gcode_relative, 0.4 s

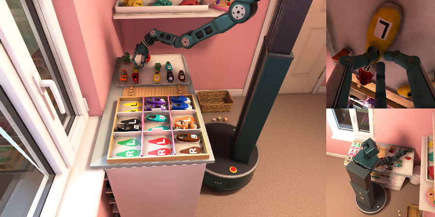R 674 -100 41, 12 36 -92, -98 -13 -17, 13, tips 0 -15 152, 13 7 153, -13 7 152. Base. Camera 145 1092 758, 22 -73 -65, -96 -28 -1

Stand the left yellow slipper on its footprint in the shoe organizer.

G91 G1 X0.3 Y-0.3 Z-7.8 A0.1 B0.1 C0.0 S2.9
M100 (thumb) 0.0 1.6 0.1
M100 (index) -7.0 -4.3 0.1
M100 (middle) 5.4 -4.4 0.0
